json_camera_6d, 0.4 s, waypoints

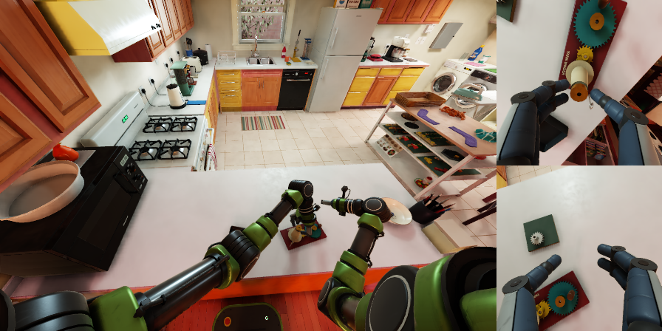R 423 192 843, 6 16 99, 99 13 -8, 54, tips 0 -36 146, 12 35 147, -12 35 147. L 242 293 785, -1 68 73, 47 65 -60, 31, tips 0 25 145, 12 -23 146, -12 -23 146. Base. Camera 1808, 1 -69 -72
{"right": {"position": [0.423, 0.192, 0.843], "rotation": [0.140, -0.979, 0.149, 0.988, 0.128, -0.084], "gripper": 0.054, "thumb": [0.000, -0.036, 0.146], "index": [0.012, 0.035, 0.147], "middle": [-0.012, 0.035, 0.147]}, "left": {"position": [0.242, 0.293, 0.785], "rotation": [0.881, -0.340, 0.329, 0.473, 0.646, -0.600], "gripper": 0.031, "thumb": [0.000, 0.025, 0.145], "index": [0.012, -0.023, 0.146], "middle": [-0.012, -0.023, 0.146]}, "base": [0.000, 0.000, 0.000]}

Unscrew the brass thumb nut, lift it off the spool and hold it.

{"right": {"position": [0.423, 0.193, 0.843], "rotation": [0.140, -0.979, 0.150, 0.988, 0.128, -0.084], "gripper": 0.055, "thumb": [0.000, -0.036, 0.146], "index": [0.012, 0.035, 0.147], "middle": [-0.012, 0.035, 0.147]}, "left": {"position": [0.243, 0.294, 0.783], "rotation": [1.000, 0.008, 0.001, -0.005, 0.722, -0.692], "gripper": 0.031, "thumb": [0.000, 0.025, 0.145], "index": [0.012, -0.023, 0.146], "middle": [-0.012, -0.023, 0.146]}, "base": [0.000, 0.000, 0.000]}
